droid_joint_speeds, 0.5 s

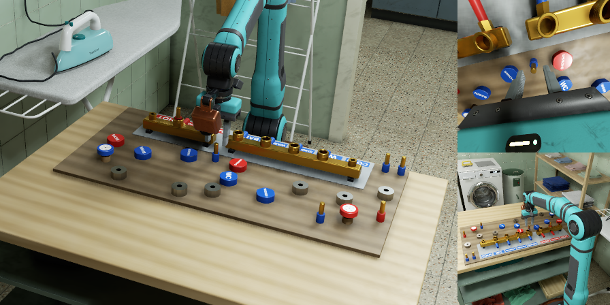R joints -13 1 105 0 74 4, 647 140 80, 0 0 -100, -16 99 0, 38. Base. Camera 2171 1005 1004, -77 -42 -48, -50 86 6

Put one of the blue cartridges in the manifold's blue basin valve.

[0.00, 0.01, 0.04, 0.00, -0.05, 0.00, 0.65, 0.000, 0.000, 0.000]
